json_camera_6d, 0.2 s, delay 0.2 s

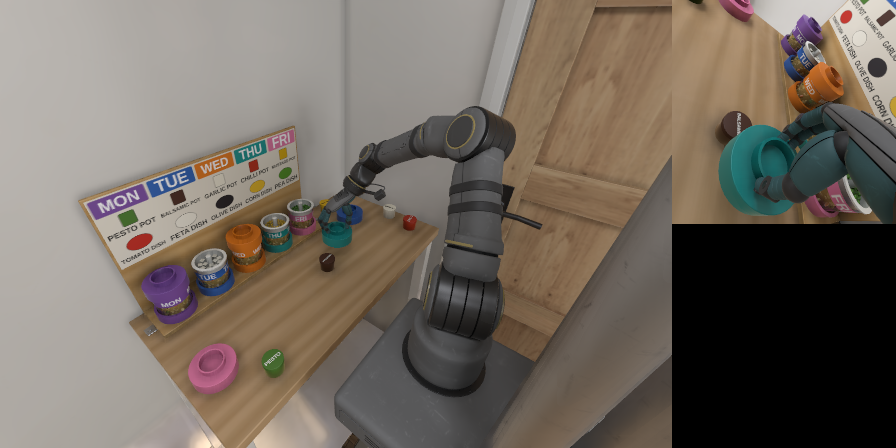R 3 10 862, 2 81 58, -96 17 -21, 42, tips 13 12 104, 17 66 105, 3 67 105. Base. Camera 1486, -2 -82 -58
{"arm": {"position": [0.003, 0.010, 0.862], "rotation": [0.268, 0.556, -0.787, -0.963, 0.171, -0.207], "gripper": 0.042, "thumb": [0.013, 0.012, 0.104], "index": [0.017, 0.066, 0.105], "middle": [0.003, 0.067, 0.105]}, "base": [0.000, 0.000, 0.000]}

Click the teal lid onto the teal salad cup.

{"arm": {"position": [-0.100, -0.041, 0.845], "rotation": [0.267, 0.556, -0.787, -0.963, 0.169, -0.207], "gripper": 0.027, "thumb": [0.015, 0.039, 0.097], "index": [0.017, 0.048, 0.101], "middle": [0.004, 0.056, 0.103]}, "base": [0.000, 0.000, 0.000]}
